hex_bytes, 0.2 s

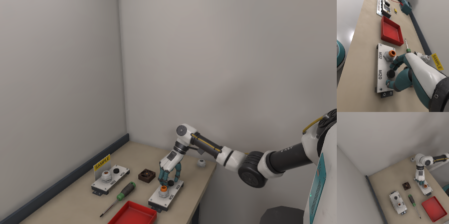R 16 653 829, 0 100 1, -80 0 -60, 39, tips 15 20 124, 24 73 125, 6 74 125, -10 40 66, -21 39 60. Base. Camera 693, 0 37 93, 100 -1 0

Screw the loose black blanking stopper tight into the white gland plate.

7FE8018057F480850FBAC801879800800799800801786801800800800800800800800800800
